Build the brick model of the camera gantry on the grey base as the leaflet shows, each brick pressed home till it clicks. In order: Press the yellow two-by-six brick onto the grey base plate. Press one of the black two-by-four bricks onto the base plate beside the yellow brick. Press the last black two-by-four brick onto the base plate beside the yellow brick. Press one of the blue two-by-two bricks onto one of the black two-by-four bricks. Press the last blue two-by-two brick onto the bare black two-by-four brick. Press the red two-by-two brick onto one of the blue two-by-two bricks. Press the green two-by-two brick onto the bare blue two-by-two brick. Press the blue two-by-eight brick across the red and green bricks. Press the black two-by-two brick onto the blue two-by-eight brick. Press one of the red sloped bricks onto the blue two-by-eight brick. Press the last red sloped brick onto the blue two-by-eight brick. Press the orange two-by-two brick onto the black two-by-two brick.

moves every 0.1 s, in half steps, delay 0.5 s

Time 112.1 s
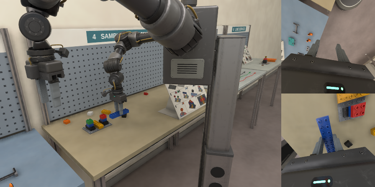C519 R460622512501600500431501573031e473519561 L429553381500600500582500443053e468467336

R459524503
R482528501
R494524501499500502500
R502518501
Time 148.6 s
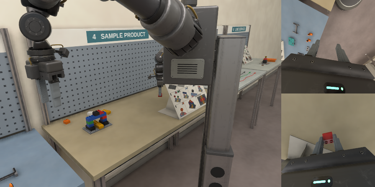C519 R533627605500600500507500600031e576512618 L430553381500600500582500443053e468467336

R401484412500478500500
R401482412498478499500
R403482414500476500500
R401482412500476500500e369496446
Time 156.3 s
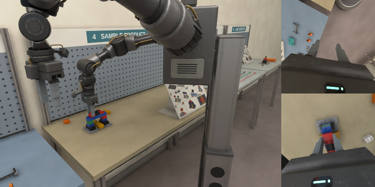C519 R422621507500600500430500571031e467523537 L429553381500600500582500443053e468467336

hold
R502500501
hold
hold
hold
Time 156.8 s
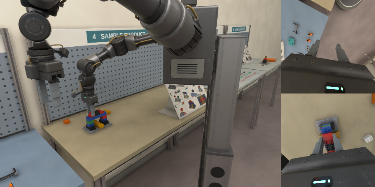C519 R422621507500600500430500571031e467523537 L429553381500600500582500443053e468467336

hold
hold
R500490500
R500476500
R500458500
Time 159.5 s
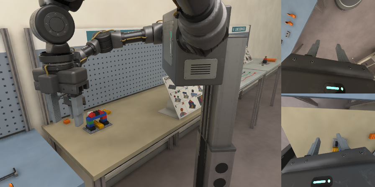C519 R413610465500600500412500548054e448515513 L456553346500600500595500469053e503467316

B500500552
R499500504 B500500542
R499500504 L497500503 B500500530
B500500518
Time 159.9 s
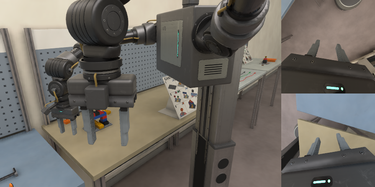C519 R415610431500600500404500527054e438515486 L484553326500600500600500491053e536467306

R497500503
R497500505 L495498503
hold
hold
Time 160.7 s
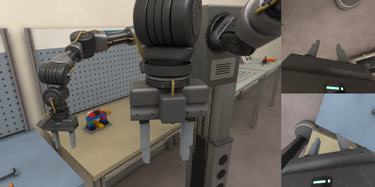C519 R422610408500600500401500511054e435515462 L506553315500600500600500507053e565467304

R483504543500502500500
R476510567500504500500
R465516594500510500500
R460516609500514500500
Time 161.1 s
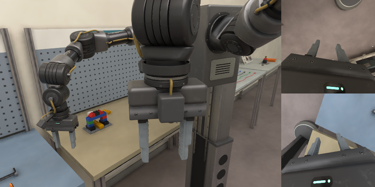C519 R422610409500600500401500511054e435515463 L506553315500600500600500507053e565467305

R456516618500516500500
R456518620500516500500
R456520620500516500500
R456518618500516500500
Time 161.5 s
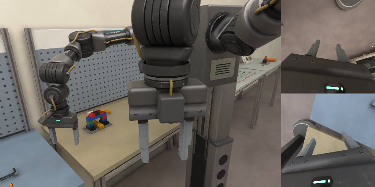C519 R418611419500600500401500513090e431515470 L506553315500600500600500507053e565467305

R456518620500516500500
R456518620500516498500
R456518618502516500500
R456518618500516500500
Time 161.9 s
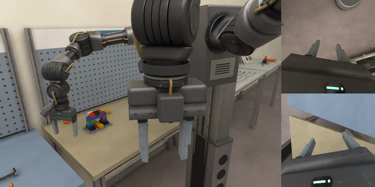C519 R409615443500600500403500524090e425516492 L506553315500600500600500507053e565467305

R456518618500516500500
R456518620500516500500
R456518618500516500500
R456518620500516500500
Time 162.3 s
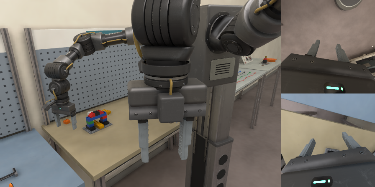C519 R399618467500600500407500535090e423518512 L506553315500600500600500507053e565467305

R456518618500516502500
R456520616500516502500
R461524603500512500500
R469528584502508500500
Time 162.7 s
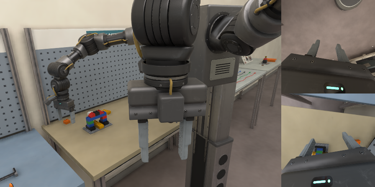C519 R390622492500600500411500546090e425519527 L506553315500600500600500507053e565467305

R480526551
R489522525
R495514507
R500508502
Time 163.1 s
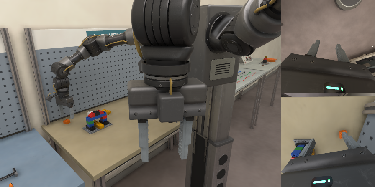C519 R381626516500600499417500556090e428522536 L506553315500600500600500507053e565467305

hold
R500502500
hold
R500500500
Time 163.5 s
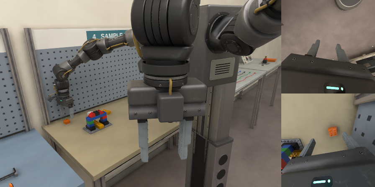C519 R377632526500600500418500557090e429527534 L506553315500600500600500507053e565467305

hold
R500506500
R500520498
R500534498
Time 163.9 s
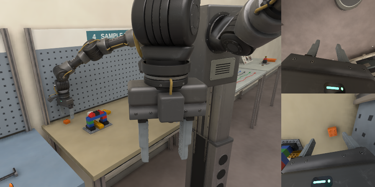C519 R377632526500600500418500557090e429528533 L506553315500600500600500507053e565467305

R500542498
R498536498
R500524500
R500514500500502500460
R500508502500502500460
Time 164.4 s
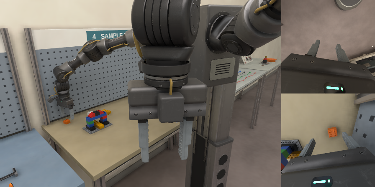C519 R377634526500600500418500558090e429530532 L506553315500600500600500507053e565467305

R500504500500500500460
R500500500500500502460
R500500500500500502460
R500500500500500500460
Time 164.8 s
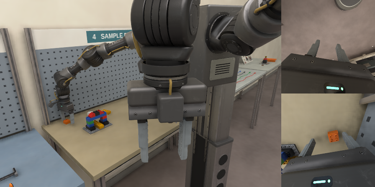C519 R377641525500600500418500557090e430536526 L506553315500600500600500507053e565467305

R500494500500500500460
R502482500
R500468500
R500458500
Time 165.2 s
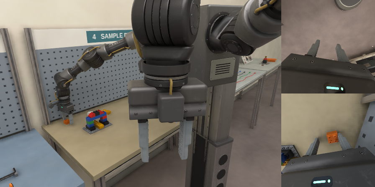C519 R377642525500600500418500558054e430538526 L506553315500600500600500507053e565467305

R500464500
R500480500
R500494500
hold
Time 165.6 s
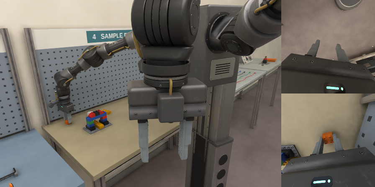C519 R377641525500600500419500558031e430536527 L506553315500600500600500507053e565467305

hold
R508494498
R522488495
R541476491500502500500e508462556
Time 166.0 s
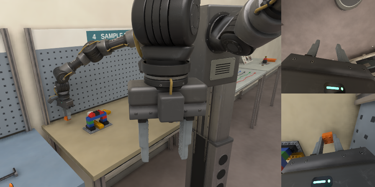C519 R377634525499600500419499558031e429530532 L506553315500600500600500507053e565467305

R562464484500506498500e517452570
R585452477498508498500e524450583
R599444474498510498500
R607440473500512500500
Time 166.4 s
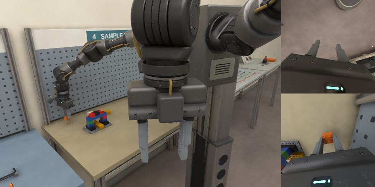C519 R377634525500600500419500558031e429529533 L506553315500600500600500507053e565467305

R607442473500512498500
R602444472500512498500
R597450475500510498500
R583462478500508498500
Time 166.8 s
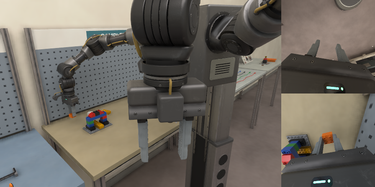C519 R389627522500600500421500561031e432521547 L506553315500600500600500507053e565467305

R572474482500506498500
R550494487502504498500
R529512492
R514522497500502498500
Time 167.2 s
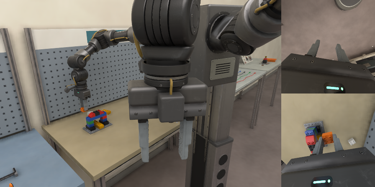C519 R411615517499600500426499567031e439514561 L506553315500600500600500507053e565467305

R504522499
R500518500
R500512500
hold
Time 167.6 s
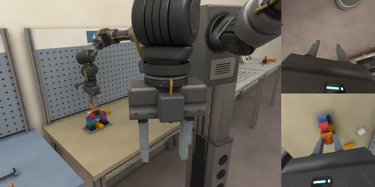C519 R426609513499600500429500570031e441512564 L506553315500600500600500507053e564467305

hold
hold
R500500500
hold
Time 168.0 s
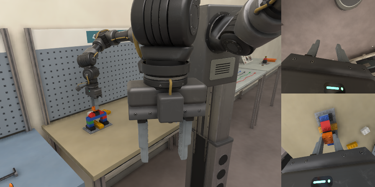C519 R427614512500600500430500571031e441514564 L506553315500600500600500507053e565467305

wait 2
R502502500
R502504500
R502504500
R500504500
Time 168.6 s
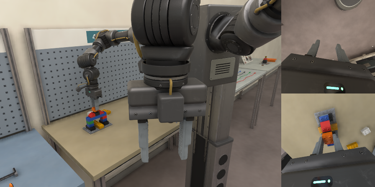C519 R427614512500600500430500571031e441515564 L506553315500600500600500507053e565467305

R500504500
R500504500
R500506500
R500508502
R500516500
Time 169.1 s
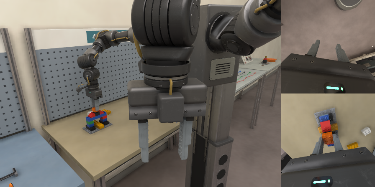C519 R427615512500600500430500571031e441515563 L506553315500600500600500507053e565467305

R500524502
R500524502
hold
R500514502
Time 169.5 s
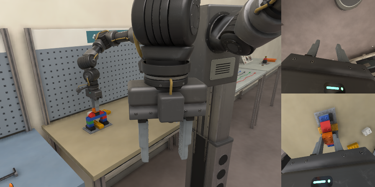C519 R427616512500600500430500571031e441516563 L506553315500600500600500507053e565467305

R500504502e497494497
R500498502
R500494500
R502494500
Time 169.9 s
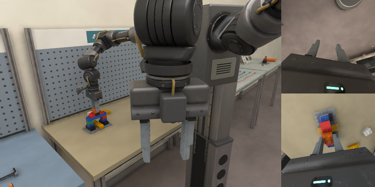C519 R427617512500600500430500571031e441516563 L507553315499600500600501507053e564467304

hold
hold
hold
hold
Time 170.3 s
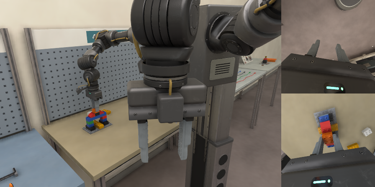C519 R427617512500600500430500571031e440515563 L506553315500600500600500507053e565467305

R500504500
R500506500500500500523
hold
R500500502
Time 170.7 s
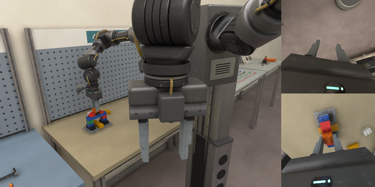C519 R428616512500600500430500571031e440515563 L506553315500600500600500507053e565467305

hold
hold
hold
hold
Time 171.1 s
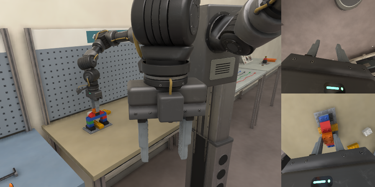C519 R427617512500600500430500571042e440515563 L506553315500600500600500507053e565467305

hold
R500486498
R500474498
R498460498
R491452498
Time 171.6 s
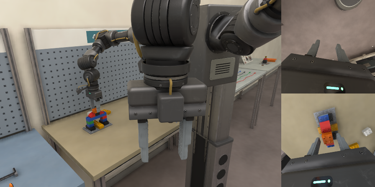C519 R427617512500600500430500571054e440515563 L506553315500600500600500507053e565467305

R469442490
R449436482
R429434476
R423438474e475458460
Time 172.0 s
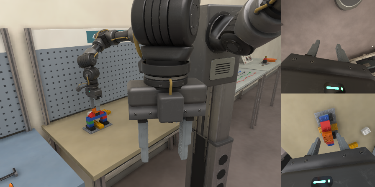C519 R427613512500600500430500571054e441514563 L506553315500600500600500507053e565467305

R433454476e475458458
R449472482e480470465
R470496492
R485508497
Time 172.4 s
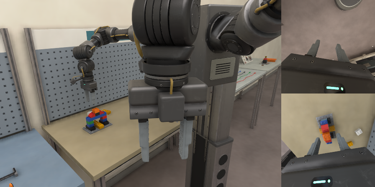C519 R420601510500600499430500571054e440509563 L506553315500600500600500507053e565467305

R496510501
hold
hold
hold
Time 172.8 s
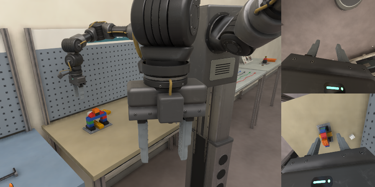C519 R407593505500600500430500571054e435502555 L506553315500600500600500507053e565467305

hold
hold
hold
hold
hold
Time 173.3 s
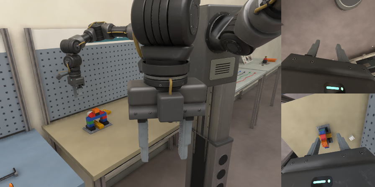C519 R406594505500600500430500571054e434502554 L506553315500600500600500507053e565467305

hold
hold
hold
hold
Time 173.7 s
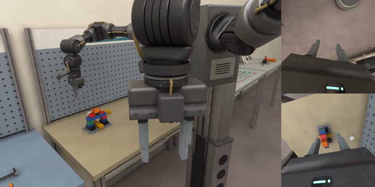C519 R406594505500600500430500571054e434502554 L506553315500600500600500507053e565467305

hold
hold
hold
hold
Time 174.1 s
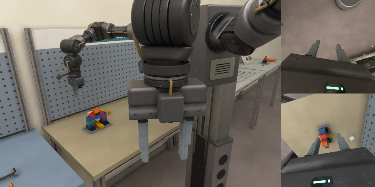C519 R406594505500600500430500571054e434502554 L506553315500600500600500507053e565467305

done
